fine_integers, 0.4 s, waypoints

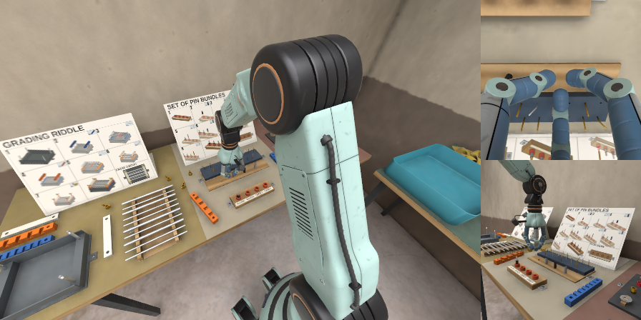R 437 -103 88, 1 1 -100, 64 76 2, 14, tips 0 -15 147, 13 7 147, -13 7 146. Base. Camera 38 160 638, 56 -44 -71, -62 -79 0
43681,-10265,8834,10746,29443,253,1357,0,-1491,14652,1303,713,14652,-1274,711,14642,0,0,0

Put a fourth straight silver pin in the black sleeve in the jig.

54705,-13433,8226,10807,29455,7,1410,0,-1481,14579,1352,711,14613,-1333,700,14590,-4,2,0
